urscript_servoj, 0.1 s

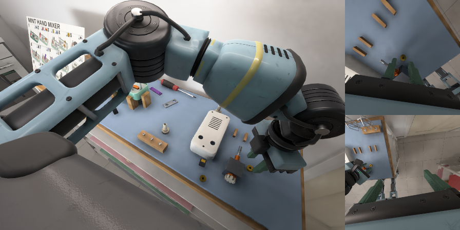R joints 153 62 -91 103 -64 115 -133, 417 -350 297, -1 0 -100, 0 -100 0, 110. L joints 133 -7 -105 85 -72 75 20, 423 -114 59, -1 1 -100, -92 -39 0, 32. Torso joints 405. Base. Head 25 48. Camera 186 33 428, 61 28 -74, 42 -91 0
servoj([2.6681, 1.0808, -1.5938, 1.8053, -1.1241, 2.0088, -2.3193]) # right
rq_move(0) # right
servoj([2.3128, -0.1217, -1.8362, 1.4760, -1.2557, 1.3163, 0.3448]) # left
rq_move(181) # left
set_torso([0.405])
set_base([0.000, 0.000, 0.0000])
set_head([0.4368, 0.8378])

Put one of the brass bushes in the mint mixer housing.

servoj([2.2940, -0.1236, -1.8513, 1.4802, -1.2768, 1.2915, 0.3566]) # left
set_head([0.4342, 0.8381])
